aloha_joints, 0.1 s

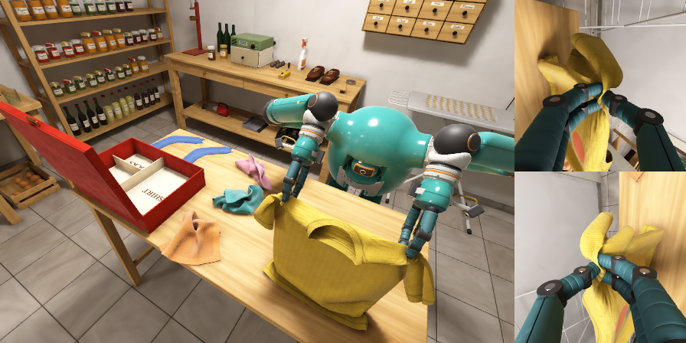R joints 135 55 -62 75 71 -90 -131, 704 -141 298, 66 1 -75, -75 2 -66, 0, tips 0 -8 145, 12 3 146, -12 4 147. L joints 150 57 -89 74 -94 77 51, 706 136 300, 66 0 -75, 75 0 66, 0, tips 0 9 146, 12 -4 147, -12 -4 146. Torso joints 331. Base. Camera 1116 -7 714, -68 -37 -63, -51 86 5
[2.614, 1.000, -1.553, 1.300, -1.634, 1.343, 0.881, 0.00, 0.000, 0.009, 0.146, 0.012, -0.004, 0.147, -0.012, -0.004, 0.146, 2.356, 0.965, -1.089, 1.312, 1.244, -1.574, -2.292, 0.00, 0.000, -0.008, 0.145, 0.012, 0.003, 0.146, -0.012, 0.004, 0.147, 0.331, 0.000, 0.000, 0.000]

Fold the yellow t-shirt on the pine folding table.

[2.601, 1.034, -1.551, 1.380, -1.616, 1.363, 0.924, 0.00, 0.000, -0.020, 0.128, 0.012, 0.017, 0.135, -0.012, 0.016, 0.134, 2.326, 0.993, -1.079, 1.396, 1.271, -1.607, -2.243, 0.00, 0.000, 0.018, 0.129, 0.012, -0.017, 0.135, -0.012, -0.018, 0.135, 0.331, 0.000, 0.000, 0.000]
